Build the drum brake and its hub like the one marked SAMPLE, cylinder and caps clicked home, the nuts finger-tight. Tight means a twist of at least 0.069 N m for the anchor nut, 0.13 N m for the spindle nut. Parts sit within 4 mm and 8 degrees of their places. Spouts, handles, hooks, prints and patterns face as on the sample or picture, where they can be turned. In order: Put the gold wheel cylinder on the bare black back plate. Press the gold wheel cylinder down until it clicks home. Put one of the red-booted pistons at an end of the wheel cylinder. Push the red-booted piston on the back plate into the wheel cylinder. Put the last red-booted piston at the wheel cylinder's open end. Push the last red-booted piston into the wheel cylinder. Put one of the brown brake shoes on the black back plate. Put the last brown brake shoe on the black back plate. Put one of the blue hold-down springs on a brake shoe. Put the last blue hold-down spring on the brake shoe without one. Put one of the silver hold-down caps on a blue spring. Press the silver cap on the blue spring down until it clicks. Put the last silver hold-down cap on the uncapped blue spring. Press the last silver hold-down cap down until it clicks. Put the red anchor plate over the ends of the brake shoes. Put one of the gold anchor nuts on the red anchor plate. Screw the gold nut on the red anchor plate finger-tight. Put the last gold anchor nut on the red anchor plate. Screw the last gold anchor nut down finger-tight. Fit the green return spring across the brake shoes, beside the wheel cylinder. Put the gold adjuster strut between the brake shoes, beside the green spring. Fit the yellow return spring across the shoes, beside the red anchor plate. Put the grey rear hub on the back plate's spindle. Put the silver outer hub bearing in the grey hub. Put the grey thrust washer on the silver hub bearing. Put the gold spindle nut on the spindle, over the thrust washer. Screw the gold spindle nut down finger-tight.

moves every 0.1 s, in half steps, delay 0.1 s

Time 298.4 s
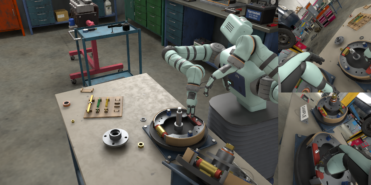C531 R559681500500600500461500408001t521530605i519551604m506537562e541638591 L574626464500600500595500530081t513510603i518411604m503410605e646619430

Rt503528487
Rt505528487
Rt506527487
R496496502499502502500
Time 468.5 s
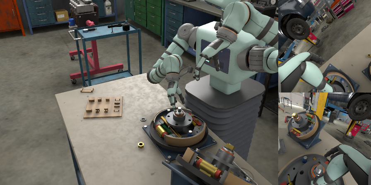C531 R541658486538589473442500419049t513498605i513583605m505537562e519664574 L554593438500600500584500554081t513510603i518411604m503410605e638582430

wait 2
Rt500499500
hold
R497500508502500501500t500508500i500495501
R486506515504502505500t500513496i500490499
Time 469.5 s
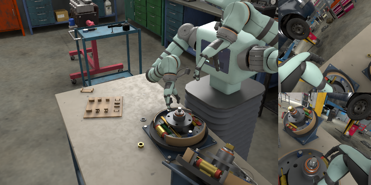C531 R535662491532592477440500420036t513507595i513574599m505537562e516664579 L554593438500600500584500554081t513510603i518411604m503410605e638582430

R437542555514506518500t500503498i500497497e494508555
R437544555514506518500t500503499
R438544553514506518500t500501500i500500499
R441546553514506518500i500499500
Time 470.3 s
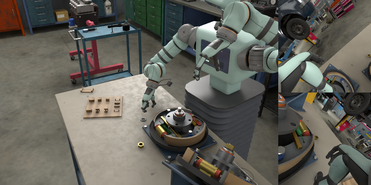C531 R506683514506600495433500425027t513512591i513567591m505537562e514666603 L554593438500600500584500554081t513510603i518411604m503410605e638582429

R475554524507502508500
R489540512
R499524504
R502508501
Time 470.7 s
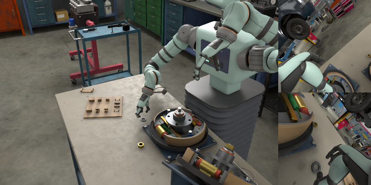C531 R500695519500600501432500427027t513512591i513567591m505537562e516668609 L554593438500600500584500554081t513510603i518411604m503410605e638582429

hold
hold
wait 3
R503498500
hold
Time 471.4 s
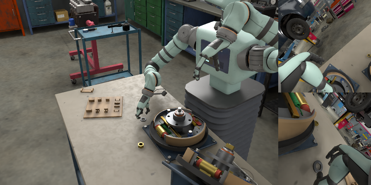C531 R500696519500600500432500427027t513512591i513567591m505537562e517668610 L554593438500600500584500554081t513510603i518411604m503410605e638582430

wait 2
R500498503
R502504501
R502508501
R502508501500498500500
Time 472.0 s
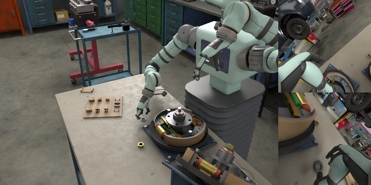C531 R500697519500600500432500427027t513512591i513567591m505537562e517668609 L554593438500600500584500554081t513510603i518411604m503410605e638582430

R502508501
R502508501
R502508501
R500508503
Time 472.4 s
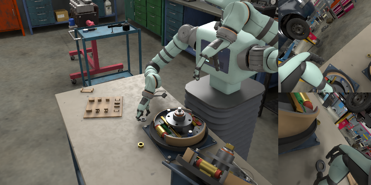C531 R500700519500600501433500426027t513512591i513567591m505537562e518669610 L554593438500600500584500554081t513510603i518411604m503410605e638582430

R500508503
R502508501
R502506501
hold
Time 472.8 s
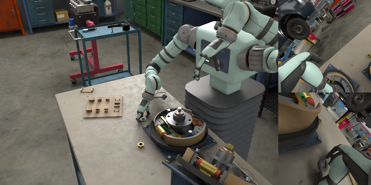C531 R500702519500600501433500426027t513512591i513567591m505537562e518669610 L554593438500600500584500554081t513510603i518411604m503410605e638582430

R502498501
hold
hold
R500498503
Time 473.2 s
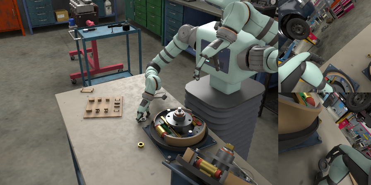C531 R500702519500600500433500426027t513512591i513567591m505537562e518670610 L554593438500600500584500554081t513510603i518411604m503410605e638582429

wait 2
Rt500503500i500497501
Rt501505500i501495500
R500500503
Ri501495500
R502500501i500495501
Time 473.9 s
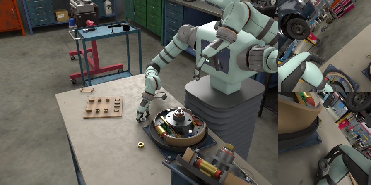C531 R500702519500600500433500426021t514516591i514563591m505537562e518670610 L554593438500600500584500554081t513510603i518411604m503410605e638582430

Rt500501500
R502502501t500502500i500495501
Rt500503500i500500501
Rt500502499i500498499
Rt500504498i501496498m500500498
Rt500506498i501493498m500500497
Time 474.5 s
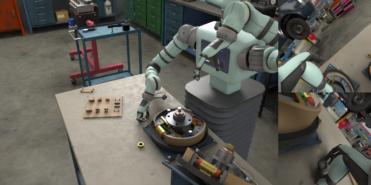C531 R500702519499600500433500426017t514518591i514559591m505537562e518670610 L554593438500600500584500554081t513510603i518411604m503410605e638582429

hold
Ri501492498m500500497
hold
Rt500506498m500500497
R502496501
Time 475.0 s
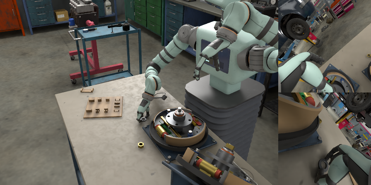C531 R500702519499600500433500426016t514519590i514558591m505537558e518670610 L554593438500600500584500554081t513510603i518411604m503410605e638582429

R500492503
R500488503m500500498
R502484501
R502482501
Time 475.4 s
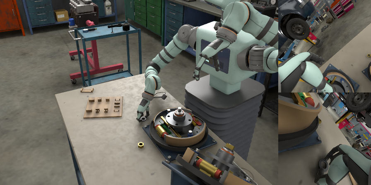C531 R500701519500600501433500426016t514519591i514558592m505537556e518669610 L554593438500600500584500554081t513510603i518411604m503410605e638582429

R502486501m500501498
hold
hold
hold
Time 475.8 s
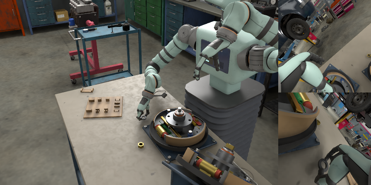C531 R500699519500600501433500426016t514519591i514558592m505538553e518669610 L554593438500600500584500554081t513510603i518411604m503410605e638582430

R503480500
R508460496
R525442484500498500500
R543428469499496502500
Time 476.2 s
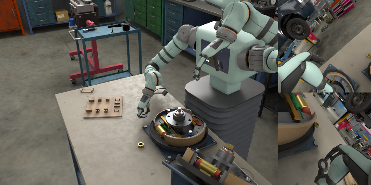C531 R501694518500600500433500426016t514519591i514558592m505538553e517668608 L554593438500600500584500554081t513510603i518411604m503410605e638582430

R554424458499494502500
R560424453500494500500
R564426451500494500500
R565428449500494500500
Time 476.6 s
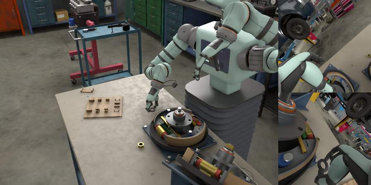C531 R513678508499600500436499423016t514519591i514558592m505538553e515667594 L554593438500600500584500554081t513510603i518411604m503410605e638582430

R565430449500494500500e502474407
R568432449
R569434447497494500500e500452410
R569438447497492500500e480424423
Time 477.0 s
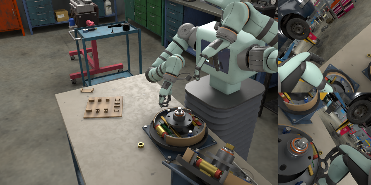C531 R528663496499600500439499421016t514519591i514558592m505538553e517662573 L554593438500600500584500554081t513510603i518411604m503410605e638582429

R566458452e476416435
R555480459500496500500e484428451
R532506477e488458479
R511522496e486484505
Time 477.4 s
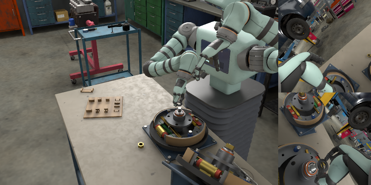C531 R541656486498600499442498418016t514519591i514558592m505538553e513645558 L554593438500600500584500554081t513510603i518411604m503410605e638582430

R499518504e490498510
hold
hold
R503496502498500499500
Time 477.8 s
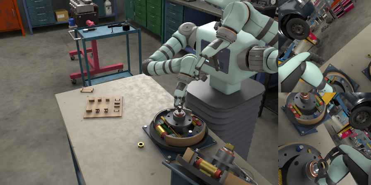C531 R541660485498600499442498418016t514519591i514558592m505538553e511643559 L554593438500600500584500554081t513510603i518411604m503410605e638582429

hold
R500496503494500495500
R499498504487500490500
R498502506489500494500
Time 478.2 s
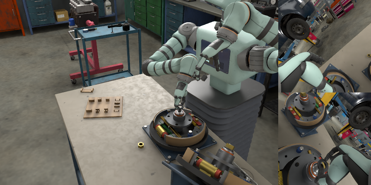C531 R542660485501600496442497418016t514519591i514558592m505538553e511644560 L554593438500600500584500554081t513510603i518411604m503410605e638582430

R499506504
R502508501
R502506501
R500506503
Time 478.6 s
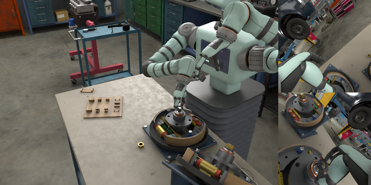C531 R541662485503600492442495419016t514519591i514558592m505538553e511647562 L554593438500600500584500554081t513510603i518411604m503410605e638582430

R502508504
R502508504
R500506503
R500506503
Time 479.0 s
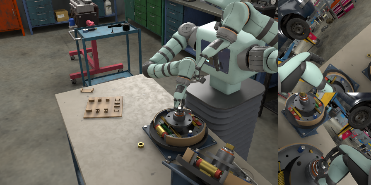C531 R542664485502600492442495419016t514519591i514558592m505538553e512649563 L554593438500600500584500554081t513510603i518411604m503410605e638582430

R500508503
R500508503
R500506503
hold
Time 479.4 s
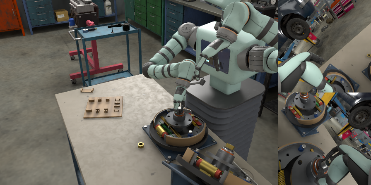C531 R541666485502600492442495419016t514519591i514558592m505538553e512650564 L554593438500600500584500554081t513510603i518411604m503410605e638582429

R502500504
hold
hold
R500498503
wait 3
R500496503
hold
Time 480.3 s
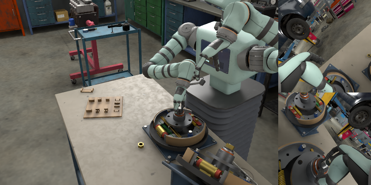C531 R541666485502600492442495419016t514519591i514558592m505538553e512650564 L554593438500600500584500554081t513510603i518411604m503410605e638582430

hold
hold
Rt500505498
Rt500502500i500496499
Rt500499500i500501500
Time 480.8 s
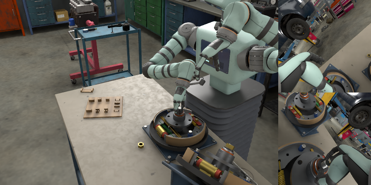C531 R541666485502600492442495419016t514519591i514558592m505538553e512650564 L554593438500600500584500554081t513510603i518411604m503410605e638582430

hold
Rt500498500i500502500
Rt500497500i500503500
Rt499496500i499504500
Rt499496500i499506500m500499504
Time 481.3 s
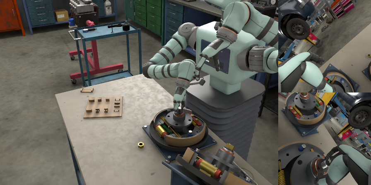C531 R541666485502600492442495419019t514517591i514560592m505538553e512650564 L554593438500600500584500554081t513510603i518411604m503410605e638582430

Ri499504500m500500505
Rm500500505
Rm500500505
R502488504m500500502
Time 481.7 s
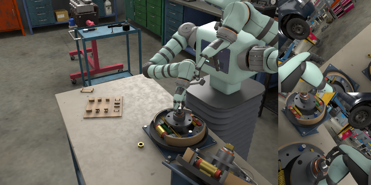C531 R541666485502600492442495419026t513513591i513566592m505537557e512650564 L554593438500600500584500554081t513510603i518411604m503410605e638582430

R502472504m500500503
R502462501m500499503
R502460501
R500472503
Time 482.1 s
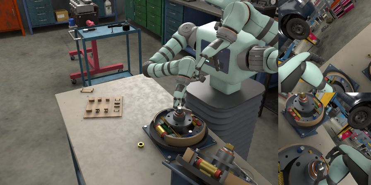C531 R542661485503600492442495419025t513513591i513566592m505537561e511647562 L554593438500600500584500554081t513510603i518411604m503410605e638582429

R500486503
hold
hold
hold
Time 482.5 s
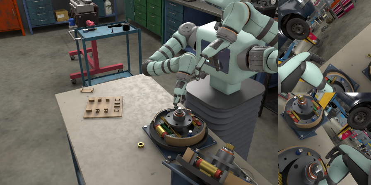C531 R542658485502600492442495419025t513513591i513566592m505536563e511645561 L554593438500600500584500554081t513510603i518411604m503410605e638582430

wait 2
Rt501498504i500503505
Rt501492510i499511511
Rt501484512i499518511
Rt500481508i501516506
Rt501485503i501508502
Rt499492500i501505500
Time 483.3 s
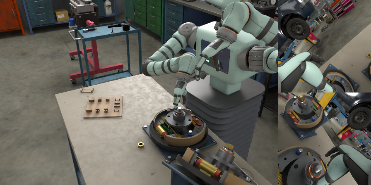C531 R542658485502600492442495419050t514498603i512584604m505536563e511645561 L554593438500600500584500554081t513510603i518411604m503410605e638582430

hold
hold
R487492498t499503501i500492502
R469492492500498500500t500509501i500488501
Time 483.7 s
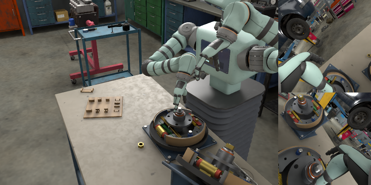C531 R542658485502600492442495419060t513490603i513589604m505536563e511645561 L554593438500600500584500554081t513510603i518411604m503410605e638582430

R448504483503496500500t500511501i500489501
R428522476504496501500t500512500i500490500
R416536472503496502500t499510500i499488500
R413542473503496502500t500511500i500489500
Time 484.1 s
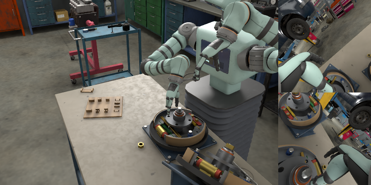C531 R531660481503600495444497417042t513501605i513575605m505536563e509645564 L554593438500600500584500554081t513510603i518411604m503410605e638582430

R416546472503496502500t500503500i500499500
R416550472502496504500t500507500i500495500m500500498
R418554473502496504500t500501500i500498500m500501500
R424558475t500503500
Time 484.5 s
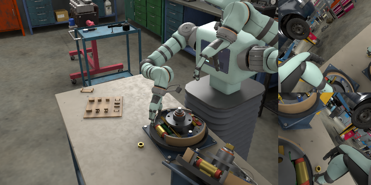C531 R512671474501600498447499415029t513510605i513567606m505536562e508646566 L554593438500600500584500554081t513510603i518411604m503410605e638582430

R437562478500498503500i500498500m500500501
R454564485500496503500t500506499i500493499m500500499
R475552494t500501500i500499500m500499500
R493536500t500501500i500502500
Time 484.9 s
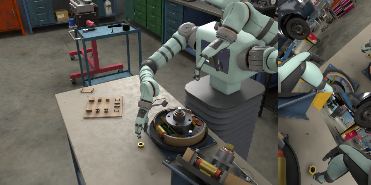C531 R497685469500600500449500414023t513513605i513562605m505537562e510647563 L554593438500600500584500554081t513510603i518411604m503410605e638582430

R503518502t500499500i500504500m500500501
hold
hold
hold
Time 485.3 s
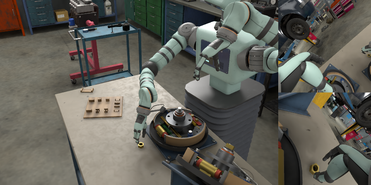C531 R496690469500600500449500414023t513514604i513564605m505536563e512649563 L554593438500600500584500554081t513510603i518411604m503410605e638582430

R499508502
R498518503
R499524504
R502524504
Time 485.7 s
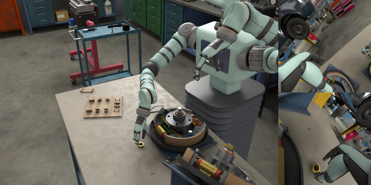C531 R496693469500600500449500414024t513514604i513565605m505536563e512650563 L554593438500600500584500554081t513510603i518411604m503410605e638582430

R500522503
R500516503
R500508503
hold
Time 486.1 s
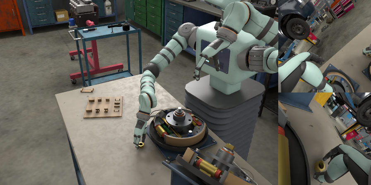C531 R496698469500600500449500414024t513514604i513565605m505536563e514652563 L554593438500600500584500554081t513510603i518411604m503410605e638582430

hold
hold
Rt500505500i500495500
hold
Rt500505500i500495500
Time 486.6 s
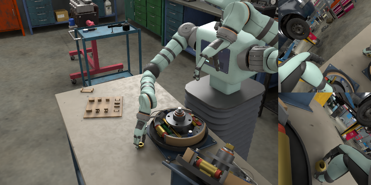C531 R496698469500600500449500414021t513516604i513562605m505536563e514652563 L554593438500600500584500554081t513510603i518411604m503410605e638582430

Rt500504500i500495500
Rt500504500
Rt500504500i500495500
Rt500504500i500495500
Rt500502499i500498499
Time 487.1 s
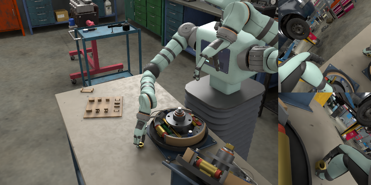C531 R496698469500600500449500414012t513521605i513557606m505536563e514652563 L554593438500600500584500554081t513510603i518411604m503410605e638582430

Rt500508498i501493498m500500498
Rt501513496i502488496m500500497
Rt501514496i502486496
Rt501514496i502486496m500500497
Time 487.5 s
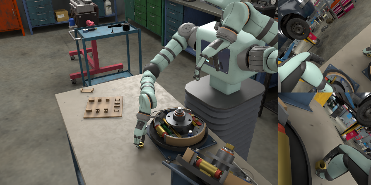C531 R496698469500600500449500414010t513523604i513555605m505537561e514652563 L554593438500600500584500554081t513510603i518411604m503410605e638582430

Rm500500497
hold
Rm500500497
R502486504
R502470504
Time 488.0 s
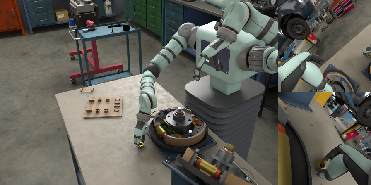C531 R496698469500600500449500414010t513523604i513555605m505537557e514652563 L554593438500600500584500554081t513510603i518411604m503410605e638582430

R514450508m500500498
R534432515500496500500
R550422523500494500500e482484514
R562418527500494500500m500501498
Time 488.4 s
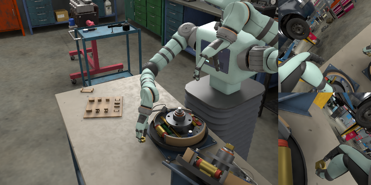C531 R500689470500600499450499413010t513523604i513555605m505537554e511650565 L554593438500600500584500554081t513510603i518411604m503410605e638582430

R570420527501492498500
R571424528501492498500
R573424529501492498500
R576424529501490498500
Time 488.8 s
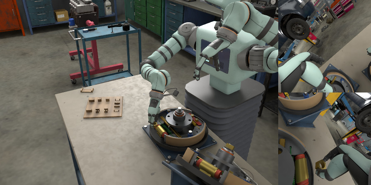C531 R512674475500600499454499411011t513523604i513555605m505538553e508647567 L554593438500600500584500554081t513510603i518411604m503410605e638581430

R577428530502490501500
R579430531502490501500
R579444531501490498500
R573464529501492498500
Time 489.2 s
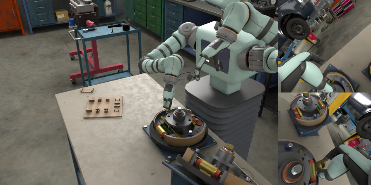C531 R530657481499600499461499408011t513523604i513555605m505538553e507641564 L554593438500600500584500554081t513510603i518411604m503410605e638581430

R553490522501494498500
R524514511
R506520505
R500510503
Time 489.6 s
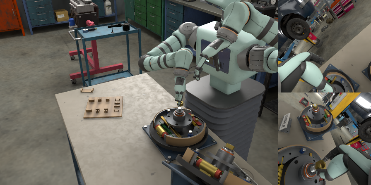C531 R541653486499600499465499406011t513523604i513555605m505538552e507639562 L554593438500600500584500554081t513510603i518411604m503410605e638581430

hold
hold
hold
R502498504
R500502503
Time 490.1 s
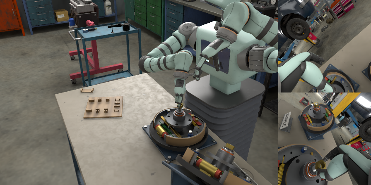C531 R541656485500600500465500406011t513523604i513555605m505538553e507640563 L554593438500600500584500554081t513510603i518411604m503410605e638581430

R500504503
R500506503
R500506503
R500506503
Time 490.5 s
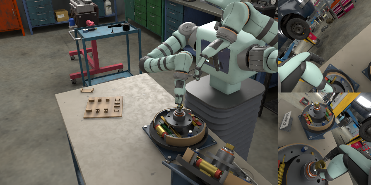C531 R541657485500600500465500406011t513523604i513555605m505538552e508641563 L554593438500600500584500554081t513510603i518411604m503410605e638581430

R502506504
R502508504
R500506503
hold
